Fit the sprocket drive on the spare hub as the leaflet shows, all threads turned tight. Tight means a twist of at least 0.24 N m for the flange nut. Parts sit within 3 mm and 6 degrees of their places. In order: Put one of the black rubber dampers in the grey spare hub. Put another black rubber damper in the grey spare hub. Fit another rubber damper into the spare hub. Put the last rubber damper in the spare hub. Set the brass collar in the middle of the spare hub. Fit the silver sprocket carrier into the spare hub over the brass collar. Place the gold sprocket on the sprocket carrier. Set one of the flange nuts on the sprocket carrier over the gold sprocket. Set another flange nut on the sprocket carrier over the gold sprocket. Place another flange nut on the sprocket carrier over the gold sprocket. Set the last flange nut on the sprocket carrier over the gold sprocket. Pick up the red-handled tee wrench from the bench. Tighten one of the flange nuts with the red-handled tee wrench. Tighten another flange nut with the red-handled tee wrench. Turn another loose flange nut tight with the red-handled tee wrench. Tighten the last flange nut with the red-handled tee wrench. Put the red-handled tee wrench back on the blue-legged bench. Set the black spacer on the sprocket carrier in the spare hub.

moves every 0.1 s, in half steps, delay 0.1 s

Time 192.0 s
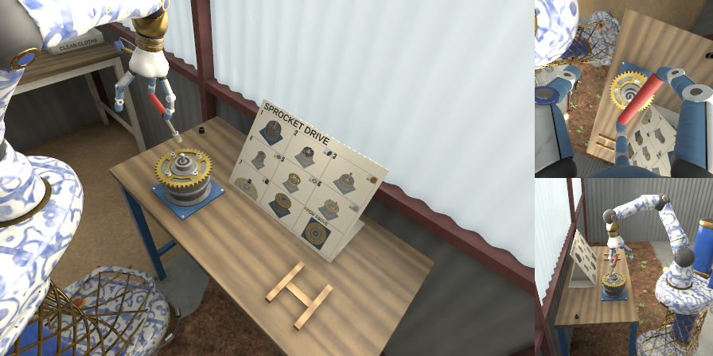C546 R430612417476596485578528555114t500426647i555526647m445526647e418545352

R520508489483502516500
R507522495
R500518500
hold
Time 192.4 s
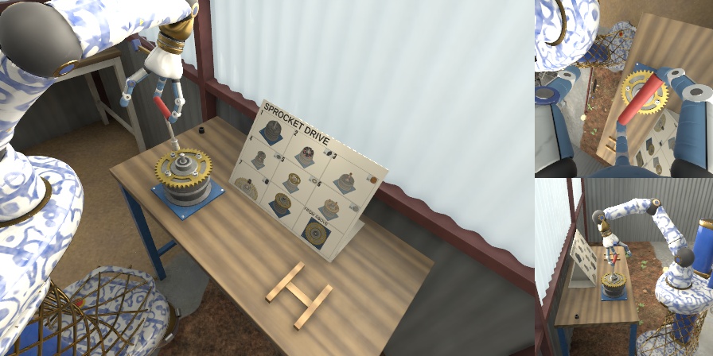C546 R433614415466591477576541551115t500426647i555526647m445526647e422549355

R500500500
hold
hold
hold
hold
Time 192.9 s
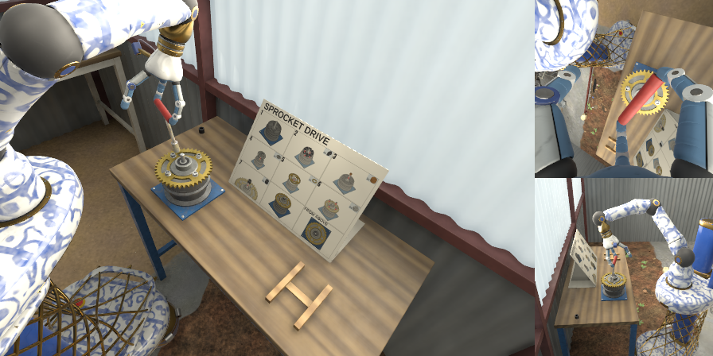C546 R433614415466591477576541551115t500426647i555526647m445526647e422549355

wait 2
R504498503490500513500
R507498507478500525500
R511500510473500530500
R507498507478500527500e525540559
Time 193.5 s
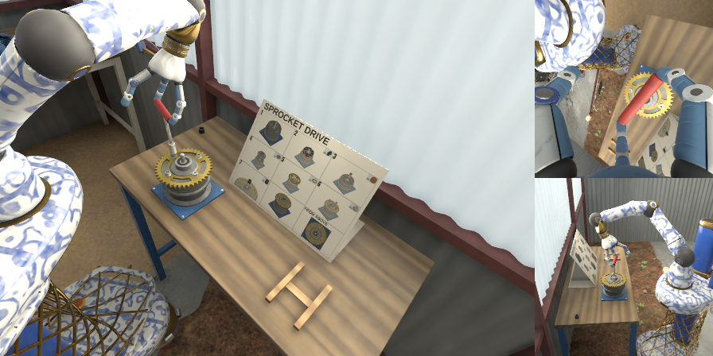C546 R434614416456584468570554546115t500426647i555526647m445526647e428555364

R504498503487500516500e510520538
hold
hold
hold
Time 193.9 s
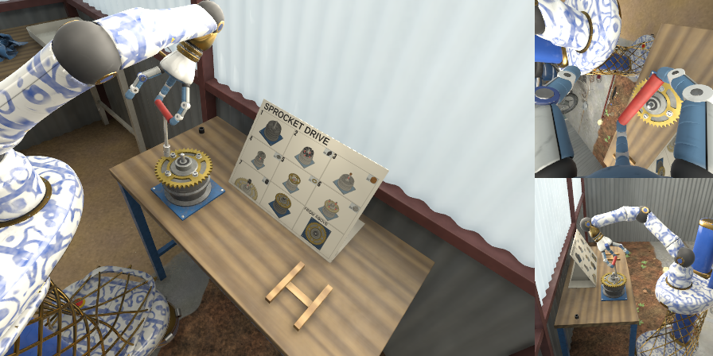C546 R434613416448576462564565541115t500426647i555526647m445526647e429558369

hold
hold
hold
hold
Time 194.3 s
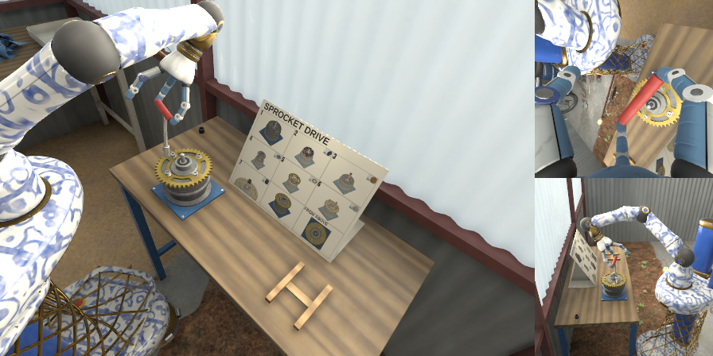C546 R434613416448576462564564541115t500426647i555526647m445526647e429558369

hold
R498498498502500498500
R498496498505500497500
R498496498
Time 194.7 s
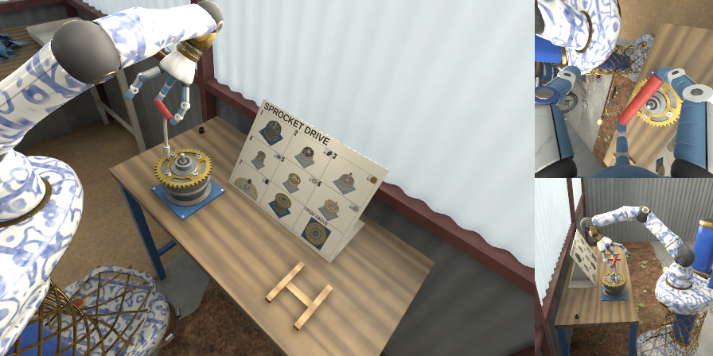C546 R434613416449577463565564542115t500426647i555526647m445526647e429557368

R500498500502500498500
R500500500
hold
hold
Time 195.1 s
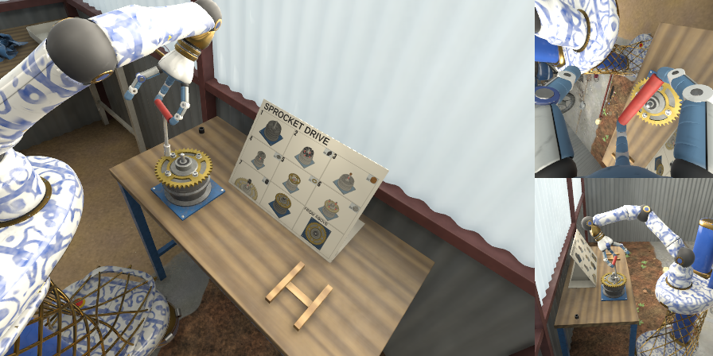C546 R434613416449578464565562543115t500426647i555526647m445526647e428557367

hold
hold
R500498500
hold
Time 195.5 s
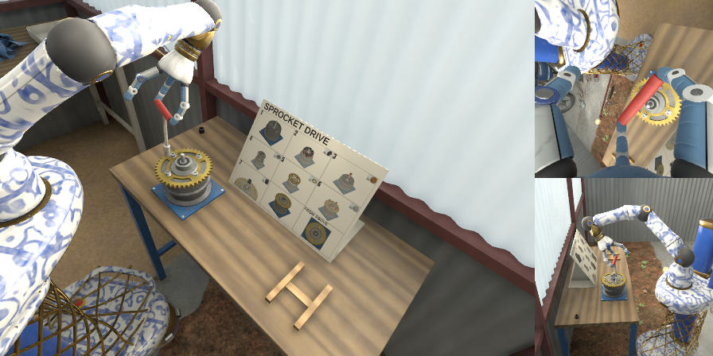C546 R434613416449578464566562543115t500426647i555526647m445526647e428557367

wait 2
R500500500
R500502500
R500504500500498500500
R500502500500490500500
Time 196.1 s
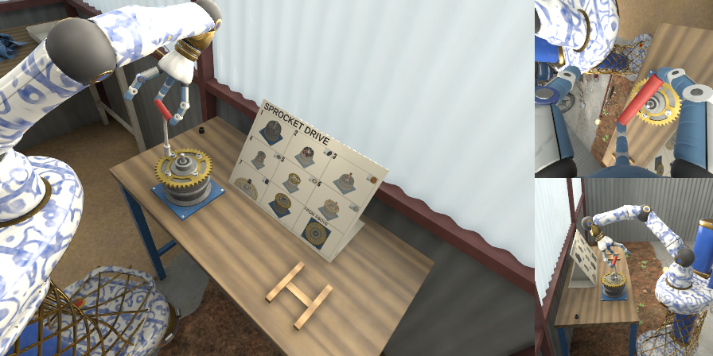C546 R434613416449578464565562543115t500426647i555526647m445526647e429557367

R500500498500486500500e494494513
R500500500500506500500e487482506
R499500504500524500500
R500500502500506500500
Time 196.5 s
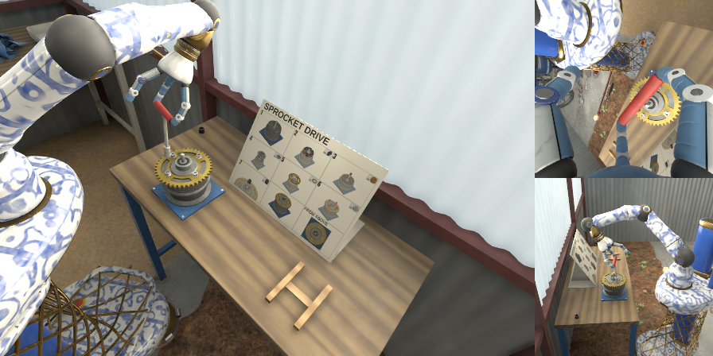C546 R434614416449578463565563543115t500426647i555526647m445526647e427555368

R500500500500480500500
R498500502500496500500
R498498500500520500500
R501498496500506500500
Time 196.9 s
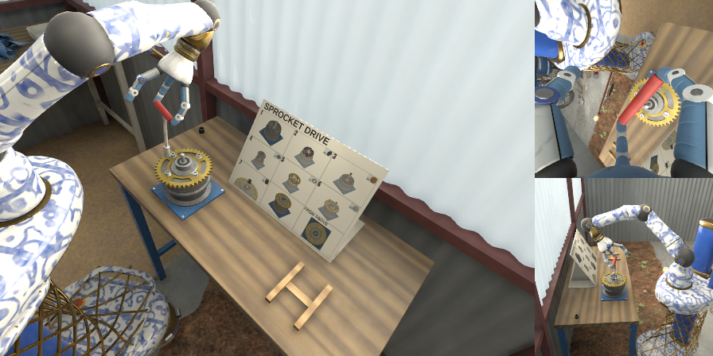C546 R434614417449578464565563542115t500426647i555526647m445526647e427555368

R501500496500480500500
R500500502500494500500
R502500502500520500500
R502500498500506500500
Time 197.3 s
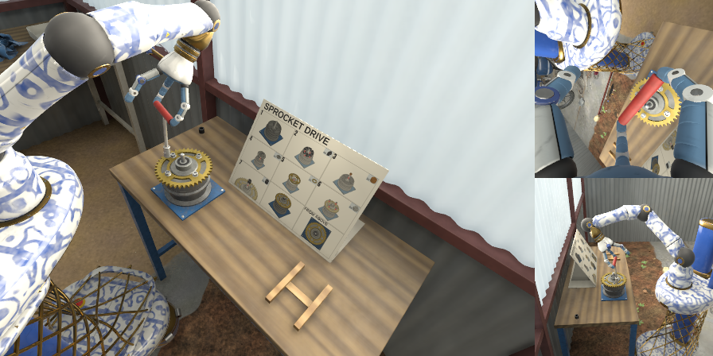C546 R434614416449578463565563543115t500426647i555526647m445526647e427555368

R500500500500478500500
R498500502500484498500
R498500502500506498500
R500500498500512500500
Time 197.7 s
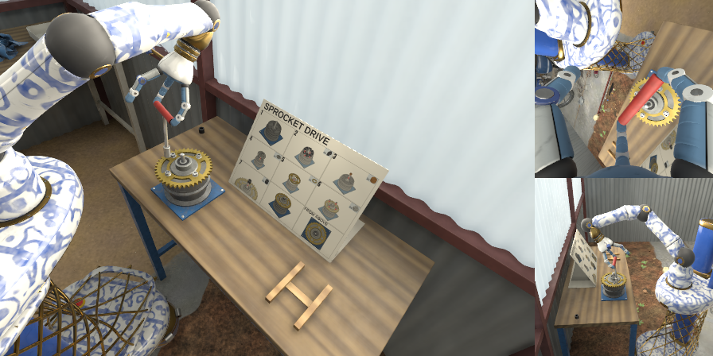C546 R434614416451578461564562545115t500426647i555526647m445526647e427555368

hold
hold
hold
hold
